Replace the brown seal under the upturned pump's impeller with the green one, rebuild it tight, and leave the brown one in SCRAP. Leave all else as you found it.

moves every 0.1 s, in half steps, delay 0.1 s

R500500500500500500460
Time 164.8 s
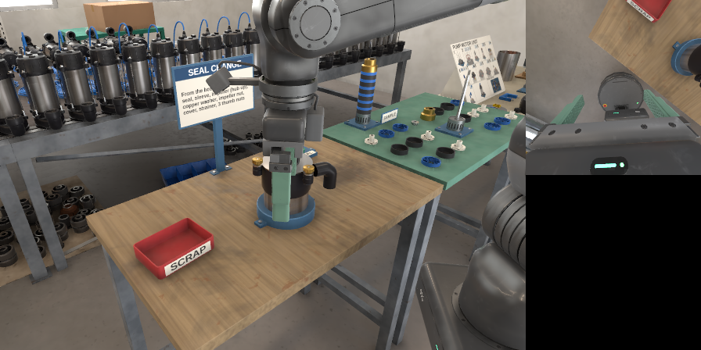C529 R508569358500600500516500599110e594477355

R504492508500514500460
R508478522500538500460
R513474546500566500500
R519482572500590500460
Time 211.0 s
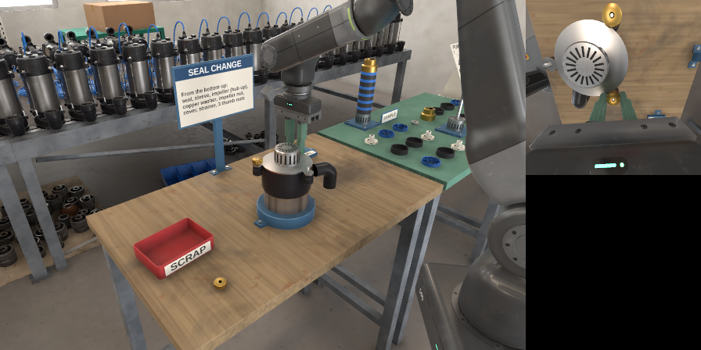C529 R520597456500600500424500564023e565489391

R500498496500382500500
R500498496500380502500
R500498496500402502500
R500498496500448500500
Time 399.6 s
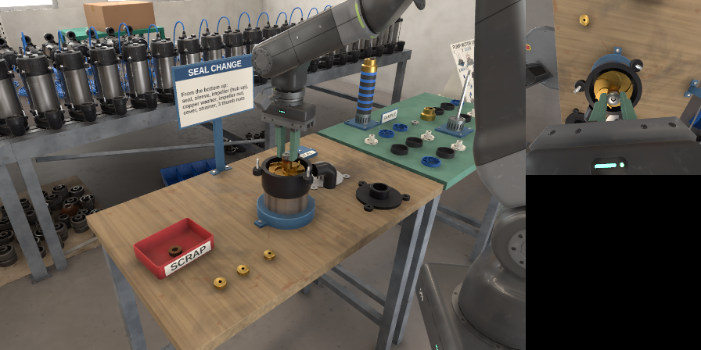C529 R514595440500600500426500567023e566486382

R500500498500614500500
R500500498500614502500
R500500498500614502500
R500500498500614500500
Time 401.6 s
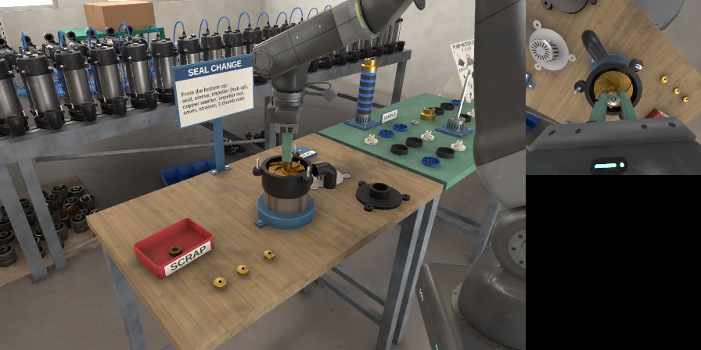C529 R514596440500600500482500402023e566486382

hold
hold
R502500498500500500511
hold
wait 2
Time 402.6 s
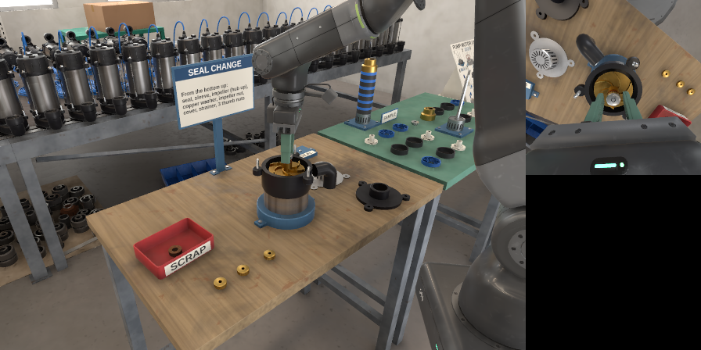C529 R514596440500600500479500402034e566486382

R502498498500398500500
R502498498500388500500
R502498498500386500500
R500498498500386500500
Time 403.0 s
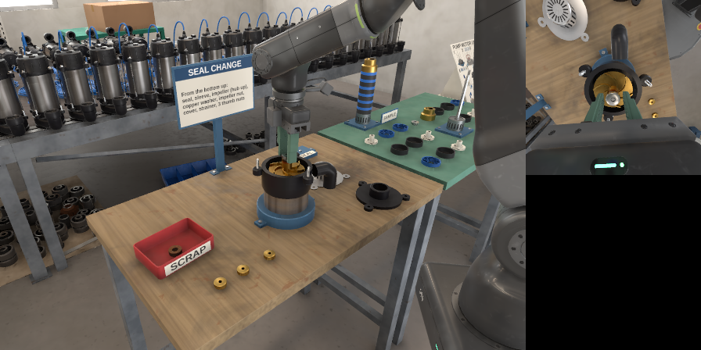C529 R514596440500600500550500413034e566486382

R500498498500386500500
R502498498500386500500
R502498498500386500500
R502498500500386500500
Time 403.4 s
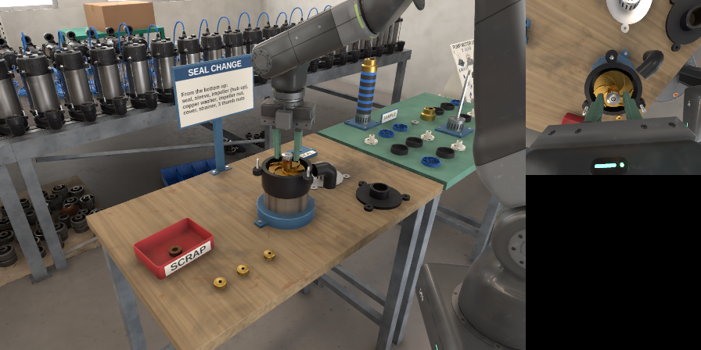C529 R514596440500600500598500480034e566486382

R502500500500384500500
R502500498500384500500
R500498498500386500500
R500498498500386500500
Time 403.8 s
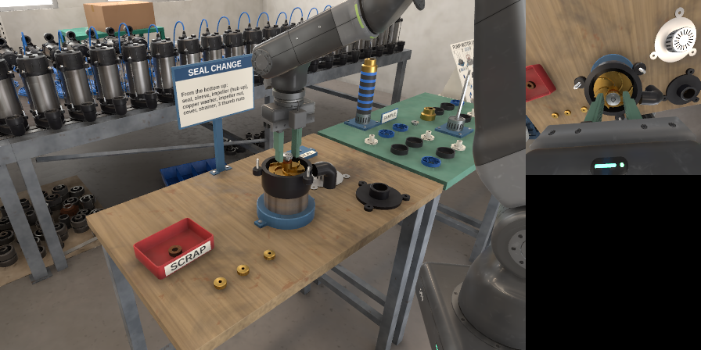C529 R514596440500600500580500560034e566486382

R502498498500386500500
R502500498500386500500
R502498498500386500500
R502498498500386500500
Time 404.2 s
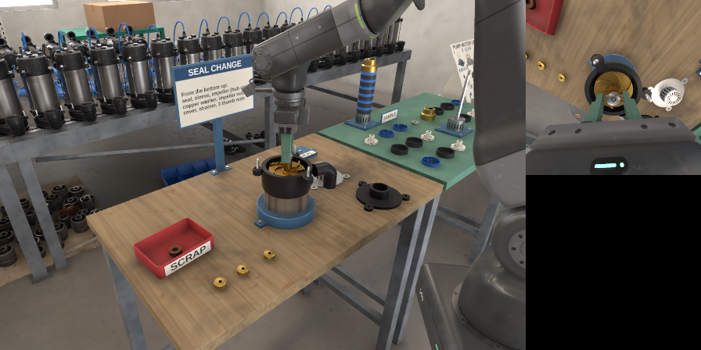C529 R514596440500600500508500600034e566486382

R500498498500386502500
R500500498500386500500
R502498498502386500500
R502498498500386500500
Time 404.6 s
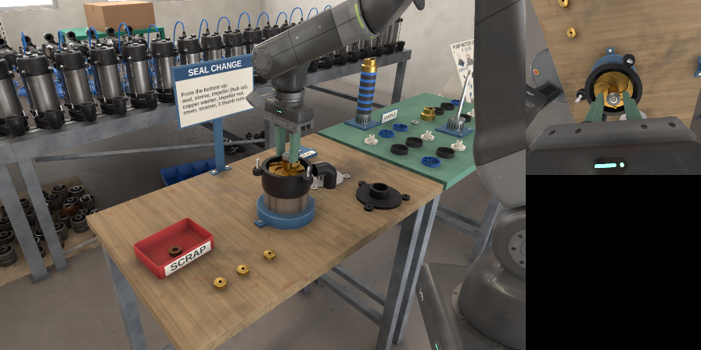C529 R514596440500600500431500572034e566486382

R502498498500386500500
R500500500500386500500
R500498498500386500500
R502498498500386500500
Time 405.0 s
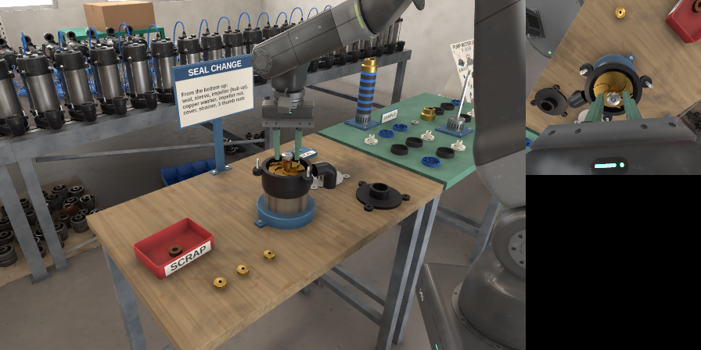C529 R514596440500600500400500496034e566486382

R502498498500410502500
R502500498500456502500
hold
hold
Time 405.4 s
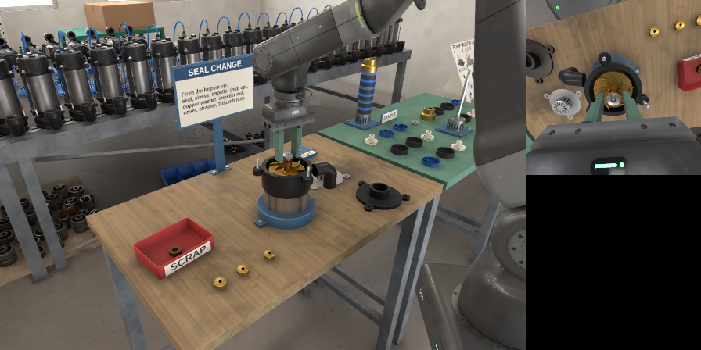C529 R514596440500600500415500448034e566486382

R500498498500500500500
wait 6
R502498498500500500466
hold
hold
hold
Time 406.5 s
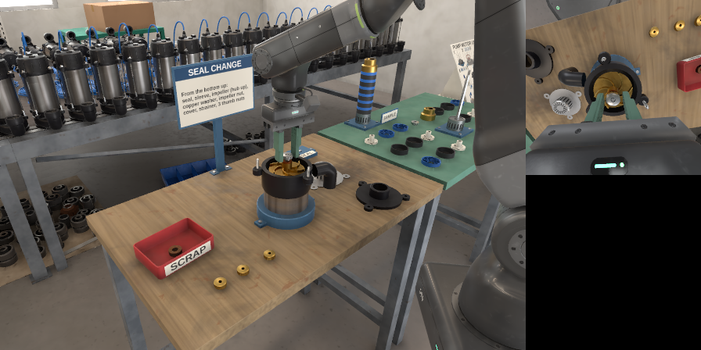C529 R514596440500600500415500448024e566486382

hold
hold
R500498498502526500500
R500498498500570500500
R500500498500602500500
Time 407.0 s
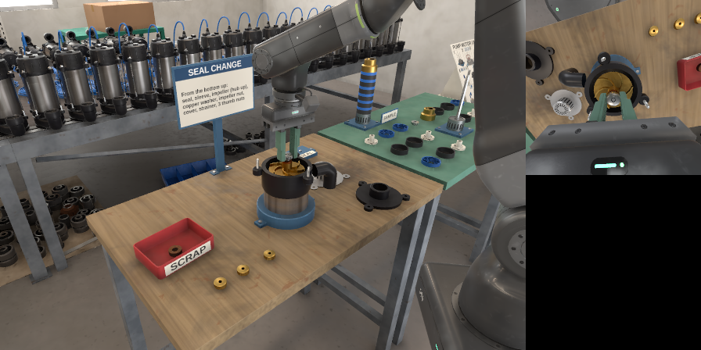C529 R514596440500600500411500454023e566486382

R500500498500612500500
R500500498500614500500
R502498498500614500500
R502498498500614500500
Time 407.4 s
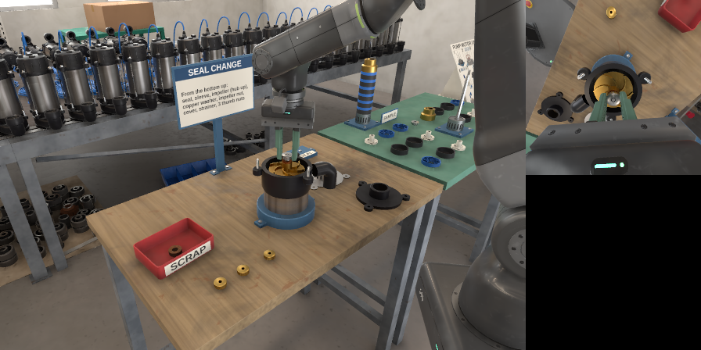C529 R514596440500600500405500530023e566486382

R502498498500616500500
R502498498500616500500
R502498496500614500500
R502498496500614500500
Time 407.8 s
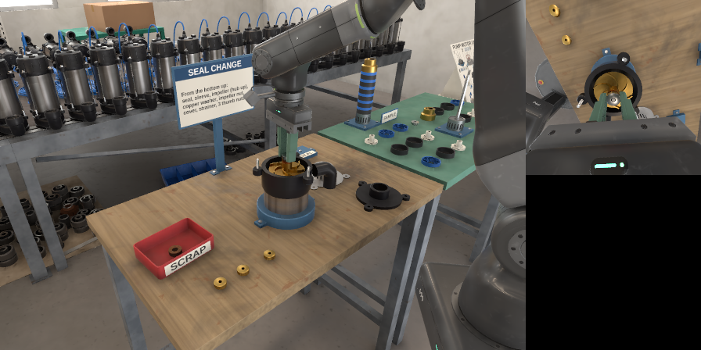C529 R514596440500600500460500592023e566486382

R502498496500614500500
R502498496500614500500
R502500496500614500500
R502498496500614500500
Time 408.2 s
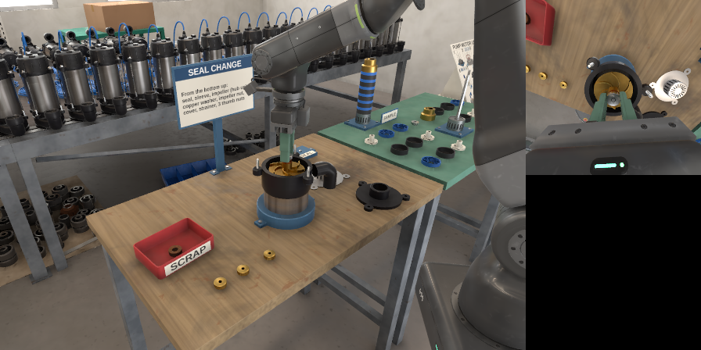C529 R514596440500600500542500591023e566486382

R502498496500614500500
R502498496500614500500
R502498496500616500500
R502498494500616500500
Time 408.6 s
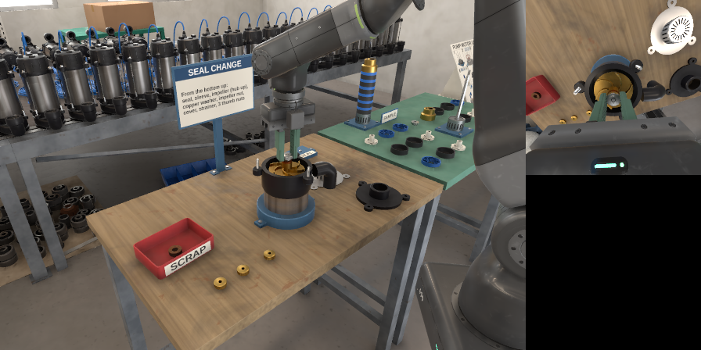C529 R514596440500600500596500529023e566486382

R502498494500614502500
R500498494500614502500
R500498494500614500500
R500498496500614502500
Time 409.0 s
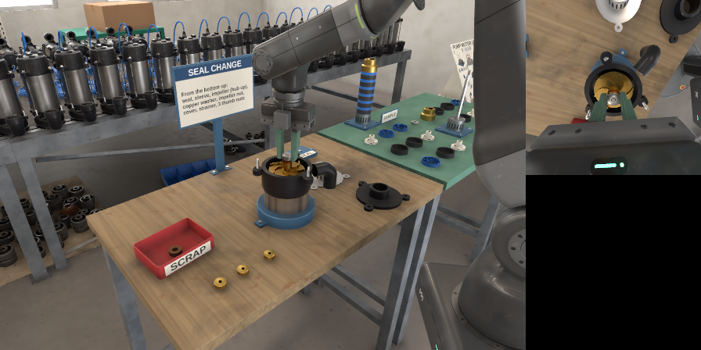C529 R514596440500600500585500447023e566486382

R500498496500614502500
R500498496500614502500
R500498496500614502500
R500498496500590502500
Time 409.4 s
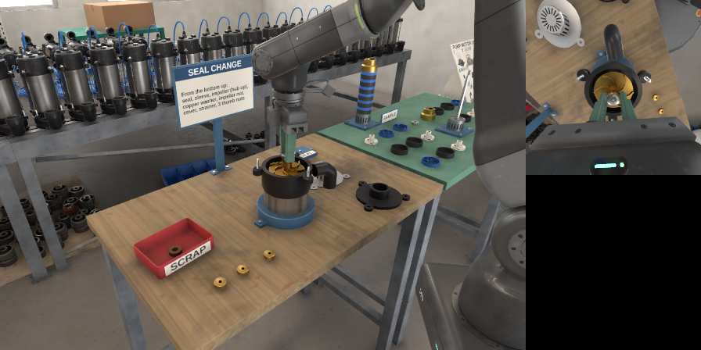C529 R514596440500600500517500402023e566486382

R500498496500544500500
R500498496500512500500
hold
hold
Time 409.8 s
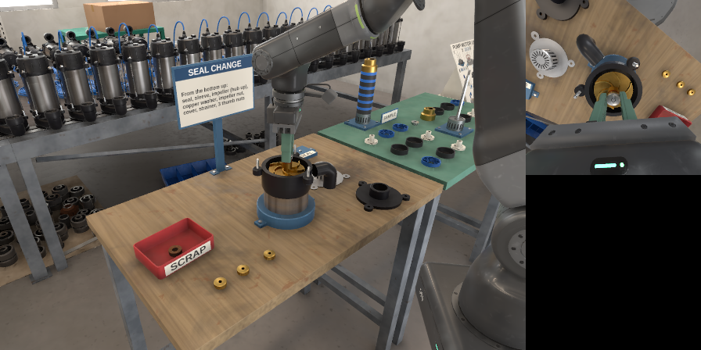C529 R514596440500600500477500403023e566486382

R500498496500498500511
hold
hold
hold
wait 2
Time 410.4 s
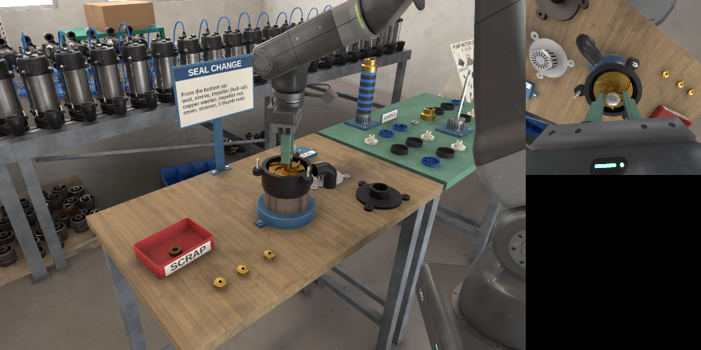C529 R514596440500600500477500403034e566486382

R500498500500474502500
R500500498500430502500
R502500498500398500500
R502498498500388500500
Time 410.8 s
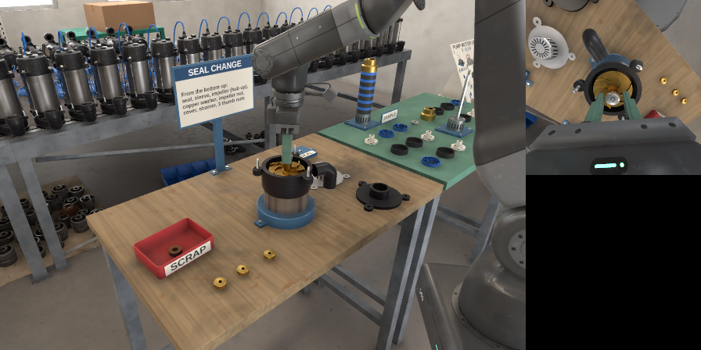C529 R514596440500600500500500400034e566486382

R502498498500386500500
R502498498500386500500
R500498498502386500500
R500498500500386500500
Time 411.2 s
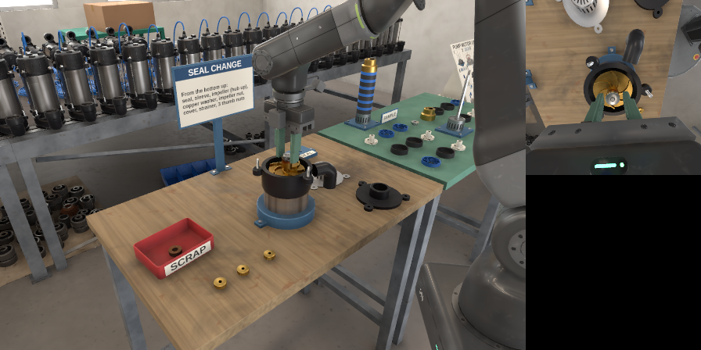C529 R514596440500600500574500433034e566486382

R502498498500386500500
R502500498500386500500
R502500498500386500500
R500498498500386500500
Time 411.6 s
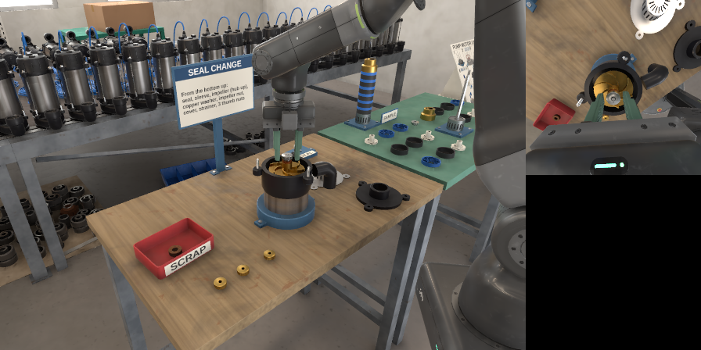C529 R514596440500600500599500511034e566486382

R502498498500386500500
R502498498500384500500
R502498500500386500500
R500498500500386500500
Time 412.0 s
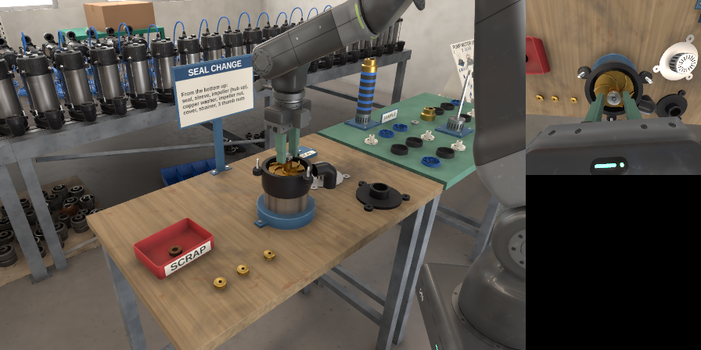C529 R514596440500600500557500582034e566486382

R500500498500386500500
R502500498500386500500
R502498498500386500500
R502498498500386502500
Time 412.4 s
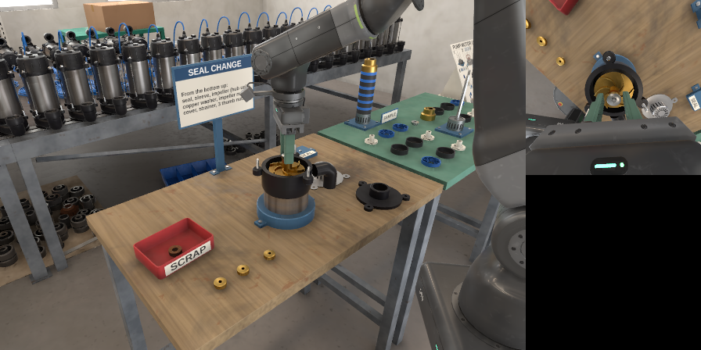C529 R514596440500600500477500597034e566486382

R502498498500386502500
R502498498502386500500
R500498498502386500500
R500498498500386500500
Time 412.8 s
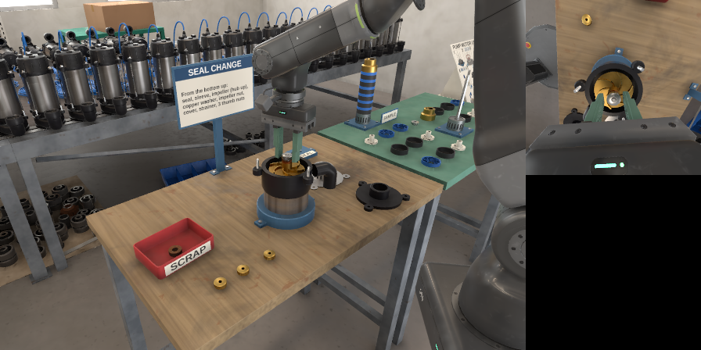C529 R514596440500600500412500547034e566486382

R502500498500386500500
R502500498500386500500
R502498498500410500500
R500498500500456500500
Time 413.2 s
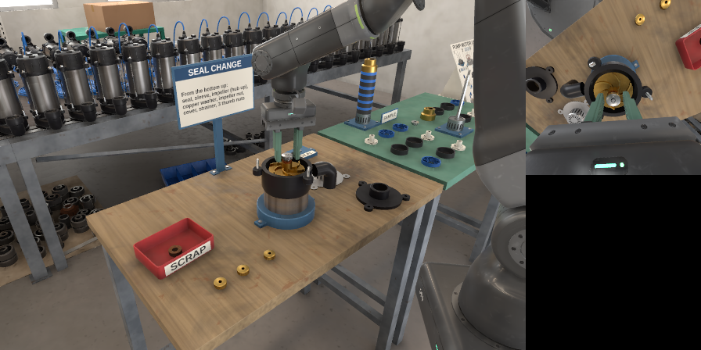C529 R514596440500600500406500465034e566486382

R500498498500488502500
R502498498
hold
hold
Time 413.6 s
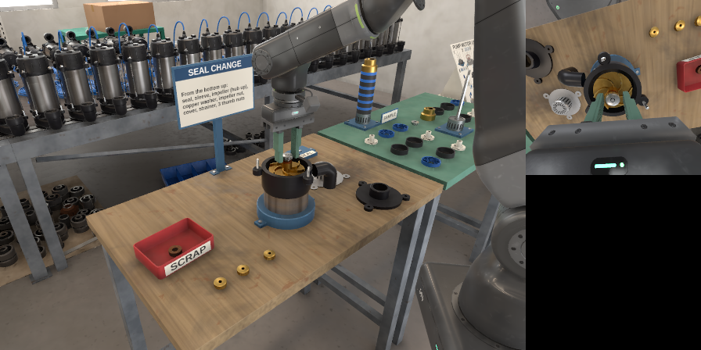C529 R514596440500600500415500447034e566486382

R500500498500500500466
hold
hold
hold
R500498498
